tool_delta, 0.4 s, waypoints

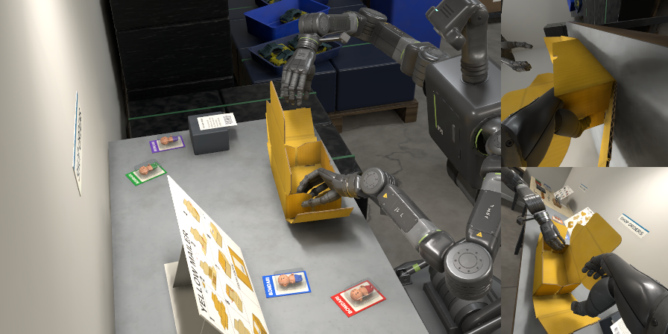R 106 888 1588, -9 96 -28, -39 -29 -87, 62, tips 15 8 125, 21 85 126, 4 85 126, -13 86 122, -28 88 110. L 96 1036 1294, -84 53 -10, 13 1 -99, 0, tips 15 -43 123, 21 -56 125, 4 -55 125, -13 -55 122, -27 -53 109. Base. Camera 1085, -3 58 82, 100 5 0

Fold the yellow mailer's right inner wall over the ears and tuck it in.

R461457486483509470501t500499500i500500500m500500500r500501500l501501500 L504503507499499500500t502485493i500510496m501504498r500502499l500500500
